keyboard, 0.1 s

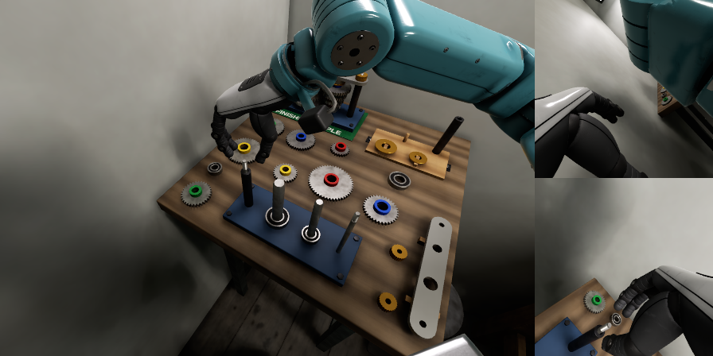R -36 273 288, -5 100 2, -93 -6 37, 35, tips 15 20 124, 24 70 125, 7 71 126. L -360 228 -130, 10 88 47, -20 48 -85, 96, tips 15 12 123, 21 -106 124, 4 -106 125. Base. Head -16 50. Camera 433, 0 76 65, 100 0 0

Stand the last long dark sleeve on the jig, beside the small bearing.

R> d20 r3 w7 x1
